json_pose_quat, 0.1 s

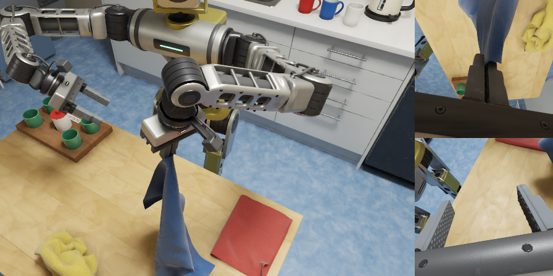R 344 -101 1110, -28 73 -62, 90 42 10, 77. L 467 177 1192, -4 -26 -96, 89 -46 8, 2. Base. Camera 832 422 1691, -64 -27 -72, -40 92 1
{"right": {"position": [0.344, -0.101, 1.110], "rotation": [0.343, -0.465, -0.771, -0.269], "gripper": 0.077}, "left": {"position": [0.467, 0.177, 1.192], "rotation": [0.101, 0.849, 0.512, -0.086], "gripper": 0.002}, "base": [0.000, 0.000, 0.000]}

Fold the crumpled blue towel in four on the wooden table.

{"right": {"position": [0.345, -0.103, 1.111], "rotation": [0.375, -0.484, -0.728, -0.308]}, "left": {"position": [0.447, 0.167, 1.207], "rotation": [0.139, 0.815, 0.549, -0.125], "gripper": 0.000}}
